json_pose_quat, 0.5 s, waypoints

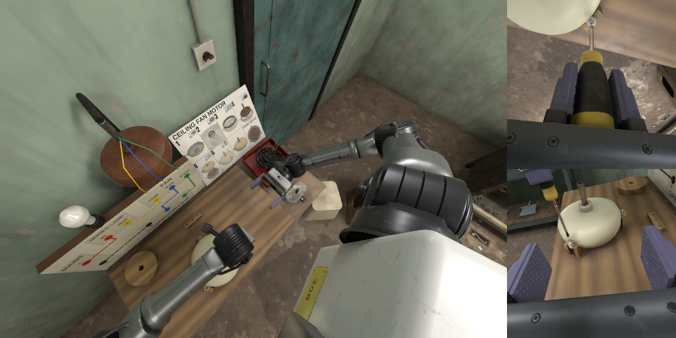R 277 -254 1002, 26 96 -9, 97 -26 0, 92. L 248 -55 1032, 0 0 -100, -14 -99 0, 29. Base. Camera 193 -52 1675, 23 -37 -90, -85 -53 0
{"right": {"position": [0.277, -0.254, 1.002], "rotation": [0.410, -0.587, -0.448, -0.535], "gripper": 0.092}, "left": {"position": [0.248, -0.055, 1.032], "rotation": [0.001, 0.997, -0.071, -0.001], "gripper": 0.029}, "base": [0.000, 0.000, 0.000]}

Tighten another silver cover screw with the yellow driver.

{"left": {"position": [0.248, -0.055, 1.017], "rotation": [0.001, 0.997, -0.073, -0.001], "gripper": 0.000}}
